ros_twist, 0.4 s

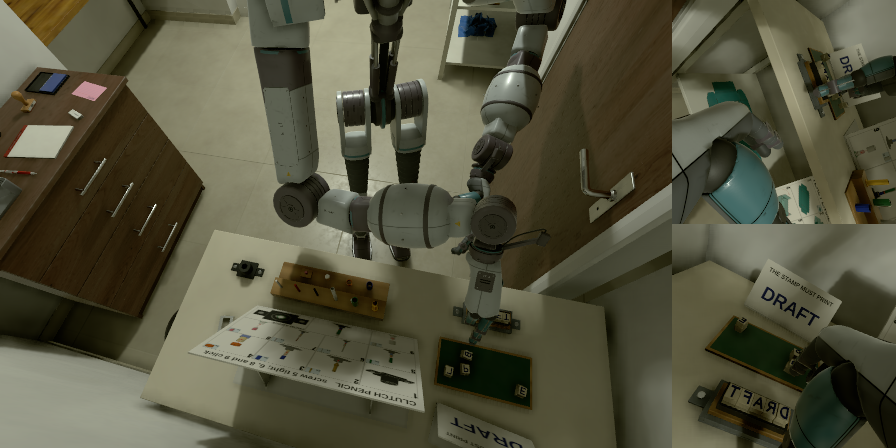R 566 128 51, 7 8 -99, 91 -42 3, 84, tips 21 -12 152, 21 129 153, 8 54 93. L 327 121 14, 36 -92 -15, -79 -38 47, 119, tips 21 14 152, 30 -130 154, 6 -130 154. Base. Camera 725 -146 890, -46 -4 -89, 10 99 -10

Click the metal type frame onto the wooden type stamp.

right_twist: {linear: {x: -0.003, y: -0.009, z: 0.043}, angular: {x: 0.00, y: 0.00, z: 0.02}}
right_gripper: {position: 0.066}
right_thumb: {thumb_x: 0.001, thumb_y: 0.033, thumb_z: 0.004}
right_index: {index_x: 0.000, index_y: -0.022, index_z: 0.006}
right_middle: {middle_x: 0.000, middle_y: 0.000, middle_z: 0.000}
left_twist: {linear: {x: 0.000, y: 0.000, z: 0.000}, angular: {x: 0.00, y: 0.00, z: 0.00}}
left_gripper: {position: 0.119}
left_thumb: {thumb_x: 0.000, thumb_y: 0.000, thumb_z: 0.000}
left_index: {index_x: 0.000, index_y: 0.000, index_z: 0.000}
left_middle: {middle_x: 0.000, middle_y: 0.000, middle_z: 0.000}
cmd_vel: {linear: {x: 0.000, y: 0.000}, angular: {z: 0.000}}
